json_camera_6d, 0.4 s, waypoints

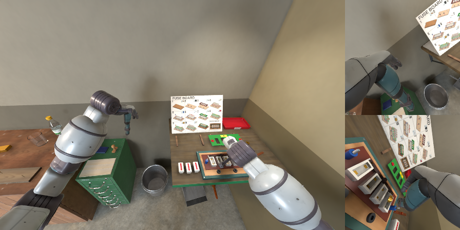R 374 218 692, 58 57 59, -13 -64 75, 10, tips 22 36 152, 24 79 154, 9 54 92. L -251 55 710, 0 79 61, -8 60 -79, 119, tips 21 13 152, 30 -130 154, 6 -130 154. Base. Camera 684, 0 -80 -61
{"right": {"position": [0.374, 0.218, 0.692], "rotation": [-0.805, 0.515, 0.296, -0.133, -0.642, 0.755], "gripper": 0.010, "thumb": [0.022, 0.036, 0.152], "index": [0.024, 0.079, 0.154], "middle": [0.009, 0.054, 0.092]}, "left": {"position": [-0.251, 0.055, 0.710], "rotation": [0.997, 0.047, -0.062, -0.078, 0.605, -0.793], "gripper": 0.119, "thumb": [0.021, 0.013, 0.152], "index": [0.030, -0.130, 0.154], "middle": [0.006, -0.130, 0.154]}, "base": [0.000, 0.000, 0.000]}

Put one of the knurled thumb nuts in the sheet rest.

{"right": {"position": [0.373, 0.246, 0.689], "rotation": [-0.704, 0.601, 0.378, -0.149, -0.646, 0.749], "gripper": 0.016, "thumb": [0.021, 0.033, 0.153], "index": [0.023, 0.084, 0.155], "middle": [0.009, 0.054, 0.093]}, "left": {"position": [-0.251, 0.055, 0.710], "rotation": [0.997, 0.048, -0.062, -0.078, 0.605, -0.792], "gripper": 0.119, "thumb": [0.021, 0.013, 0.152], "index": [0.030, -0.130, 0.154], "middle": [0.006, -0.130, 0.154]}, "base": [0.000, 0.000, 0.000]}
